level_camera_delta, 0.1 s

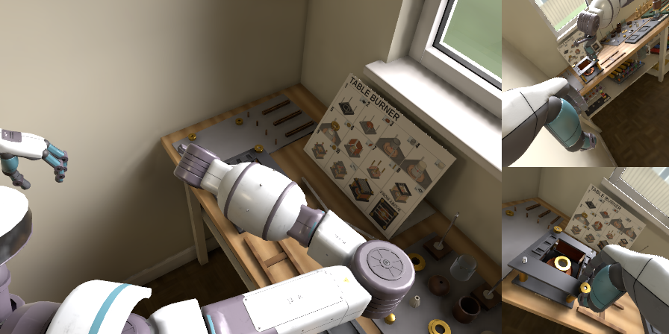R -30 967 737, -1 100 1, 89 0 46, 23, tips 20 36 153, 34 80 154, 9 79 154. L -521 845 712, 0 100 1, -93 1 -36, 58, tips 21 -19 153, 30 -97 154, 6 -97 155. Base. Camera 1100, 0 75 66, 100 0 0

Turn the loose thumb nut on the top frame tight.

R500500500499498500504t501498500i500502500m500501500 L500500500500500500499t500500500i501500500m500500499 B500500500
